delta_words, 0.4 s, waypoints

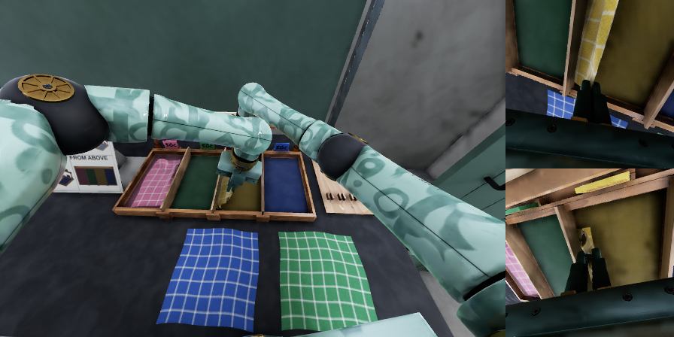R -63 419 479, -31 95 3, 95 31 -4, 8. L -66 423 314, -32 95 2, 94 32 -6, 2. Base. Head -8 47. Camera 1316, 0 73 68, 100 0 0

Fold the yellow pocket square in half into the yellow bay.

R right 18 down 14 near 1 tipright 2 close 4 L right 17 down 14 near 1 tipright 1 close 2 B500500500 E500500
